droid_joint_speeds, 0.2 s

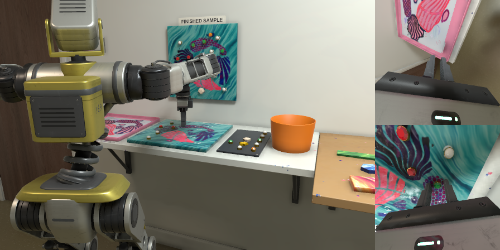R joints 96 34 -114 66 -76 73 -62, 559 -253 29, 0 0 -100, 100 1 0, 30. L joints 116 80 -117 126 -104 56 -59, 444 282 131, 54 -20 -82, -77 28 -57, 14. Torso joints 340. Base. Camera -869 -394 416, 96 8 -27, 8 -100 -2

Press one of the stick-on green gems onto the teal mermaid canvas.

[0.00, 0.00, 0.00, 0.01, 0.00, 0.00, 0.01, 0.72, 0.00, 0.00, 0.00, 0.00, 0.00, 0.00, 0.00, 0.87, 0.000, 0.000, 0.000, 0.00]
